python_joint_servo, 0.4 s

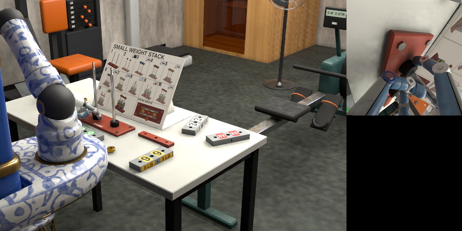R joints -87 49 -31 115 -59 26 135, 427 310 22, 68 -20 -71, 69 -16 71, 39, tips 0 28 103, 24 13 149, -25 13 149. Torso joints 511. Base. Camera -659 -1139 773, 68 63 -39, 68 -74 0
arm.servo_j([-1.513, 0.854, -0.534, 2.007, -1.028, 0.454, 2.365])
arm.gripper.move(0.039)
arm.move_thumb(0.000, 0.028, 0.103)
arm.move_index(0.024, 0.013, 0.149)
arm.move_middle(-0.025, 0.013, 0.149)
torso.move(0.511)
base.move(0.000, 0.000, 0.000)

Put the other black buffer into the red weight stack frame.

arm.servo_j([-1.514, 0.853, -0.534, 2.007, -1.028, 0.454, 2.365])
arm.gripper.move(0.048)
arm.move_thumb(0.000, 0.028, 0.102)
arm.move_index(0.029, 0.016, 0.148)
arm.move_middle(-0.031, 0.016, 0.148)
